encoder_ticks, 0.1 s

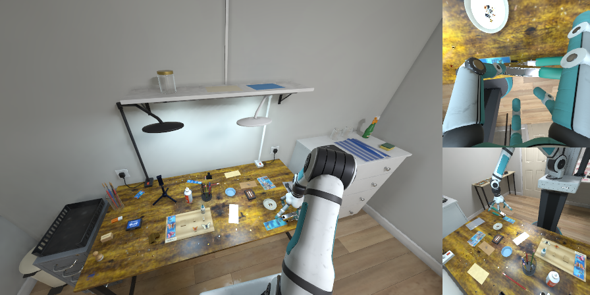R joints 39 43 100 -4 36 111, 478 -349 122, -2 -4 -100, -84 -55 4, 70, tips 0 -43 145, 113 -36 129, 25 35 145, -25 35 145, -113 -37 129. Torso joints 727. Base. Camera 29 168 943, 82 -15 -56, -18 -98 0
2489,2540,3188,2000,2462,3315,70,0,-43,145,113,-36,129,25,35,145,-25,35,145,-113,-37,129,727,0,0,2048

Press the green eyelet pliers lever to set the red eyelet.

2532,2569,3109,2016,2513,3046,70,0,-43,145,113,-36,129,25,35,145,-25,35,145,-112,-37,129,727,0,0,2048
